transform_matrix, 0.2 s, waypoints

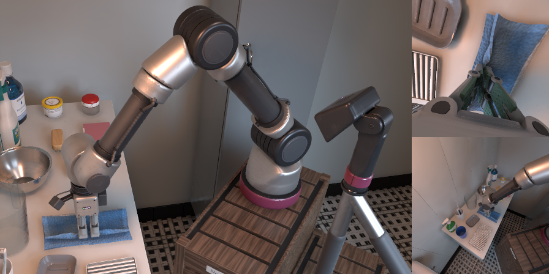R 590 336 853, 0 0 -100, 69 -73 0, 4. Camera -19 971 1783, 35 -73 -58, -87 -49 9
matrix: 0.726 0.688 -0.004 0.590 0.688 -0.726 -0.001 0.336 -0.004 -0.002 -1.000 0.853; gripper: 0.004

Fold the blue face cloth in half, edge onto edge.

matrix: 0.727 0.686 -0.004 0.590 0.686 -0.727 0.000 0.336 -0.003 -0.003 -1.000 0.851; gripper: 0.000
